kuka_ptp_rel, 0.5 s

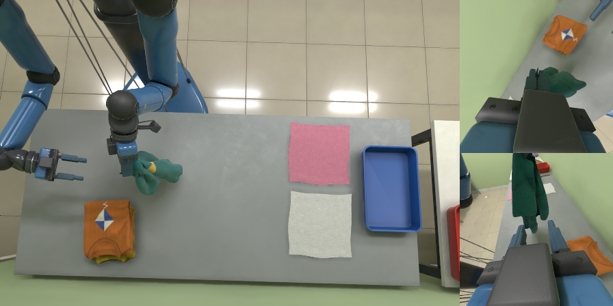R joints 8 7 106 74 -100 -73, 481 -56 334, 8 94 -32, 100 -6 7, 47. L joints -15 12 144 -4 -115 -56, 490 118 433, 65 -11 -75, -72 -41 -56, 6. Torso joints 787. Base. Camera 603 416 1452, -17 0 -99, -4 100 1

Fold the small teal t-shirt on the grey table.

R: PTP_REL {A1 -0.42, A2 -0.28, A3 0.39, A4 0.76, A5 0.64, A6 0.51}
R: GRIP(47.0)
L: PTP_REL {A1 0.68, A2 0.51, A3 -0.42, A4 1.24, A5 -0.36, A6 -9.14}
L: GRIP(0.0)
